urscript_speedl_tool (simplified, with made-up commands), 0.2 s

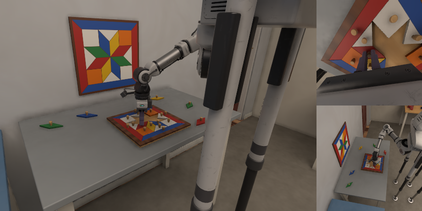R -66 413 793, -1 100 0, -8 0 100, 12. Base. Camera 449, 1 38 92, 100 -3 0

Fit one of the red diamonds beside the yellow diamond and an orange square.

speedl(in_tool([-0.001, 0.002, -0.002, 0.00, 0.00, 0.00]), a=5)
rq_move(195)
set_base([0.000, 0.000, 0.00])
